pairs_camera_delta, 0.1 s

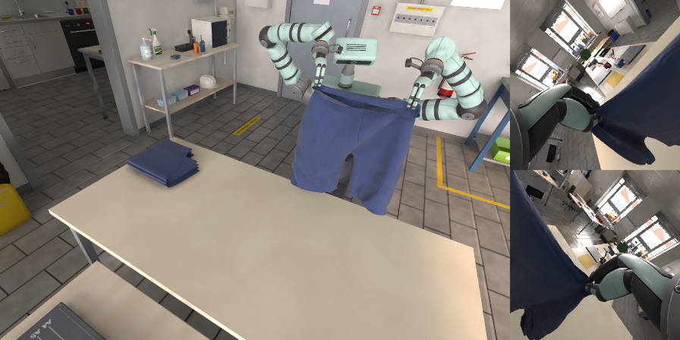R 240 -327 988, -9 90 42, -20 39 -90, 0, tips 15 37 103, 18 48 105, 4 44 103. L 521 -216 867, -16 88 44, 52 -30 80, 0, tips 11 -38 102, 19 -48 105, 4 -49 105. Base. Camera 811, 5 -80 -60

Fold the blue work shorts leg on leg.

R: position x=-1 y=+0 z=+1 rotation rx=+0.1 ry=+0.1 rz=+0.1 thumb thumb_x=+3 thumb_y=+31 thumb_z=-19 index index_x=-2 index_y=-24 index_z=-14 middle middle_x=+0 middle_y=-9 middle_z=-5 | L: position x=+0 y=+1 z=+0 thumb thumb_x=+7 thumb_y=-29 thumb_z=-19 index index_x=-3 index_y=+23 index_z=-13 middle middle_x=+0 middle_y=+12 middle_z=-7 | base forward=+0 left=+0 turn_left=+0.0
